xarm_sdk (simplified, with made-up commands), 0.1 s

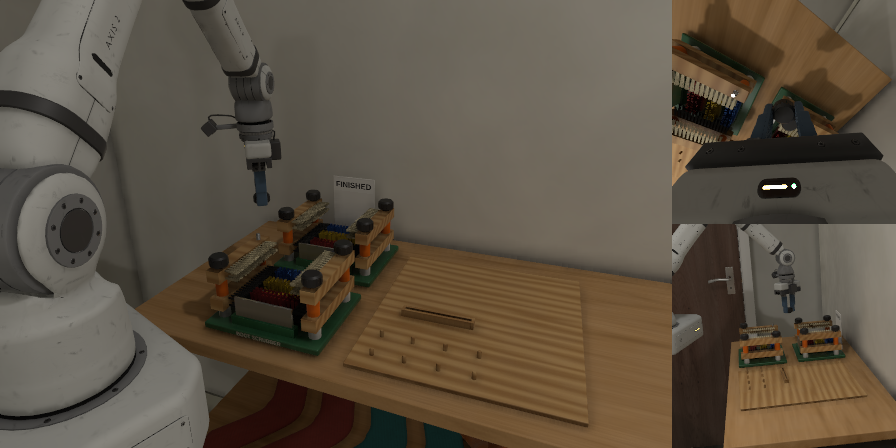R 537 274 167, 1 0 -100, 58 82 1, 30. Camera -41 -498 491, 66 65 -38, 69 -72 -2
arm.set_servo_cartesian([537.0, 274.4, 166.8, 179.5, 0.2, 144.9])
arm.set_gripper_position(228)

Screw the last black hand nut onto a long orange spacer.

arm.set_servo_cartesian([501.9, 248.2, 169.6, 179.5, 0.2, 160.4])
arm.set_gripper_position(0)
